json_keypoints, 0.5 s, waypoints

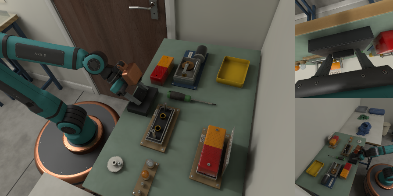R 511 -19 45, 74 -19 -65, 25 97 0, 66. Camera 702 -528 693, -20 60 -78, 98 14 -14
{"arm": {"points": [422.9, 3.2, 122.8, 500.5, -61.2, 44.8, 521.8, 22.3, 44.6]}}

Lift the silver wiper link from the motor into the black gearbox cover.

{"arm": {"points": [450.5, 26.5, 163.9, 526.9, -41.7, 85.7, 550.2, 49.5, 85.5]}}
